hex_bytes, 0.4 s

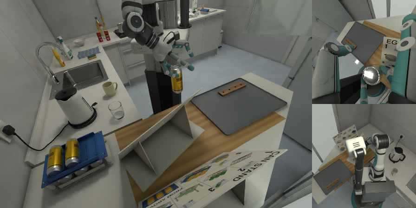R 76 303 579, 71 71 2, -71 71 -3, 90, tips 0 -52 146, 113 -36 129, 32 43 147, -32 43 147, -113 -37 129. Camera 637, -9 67 74, 99 13 0

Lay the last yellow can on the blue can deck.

A65A924E28269EC9DA8718008008008008008007F38017F5800800800800800800
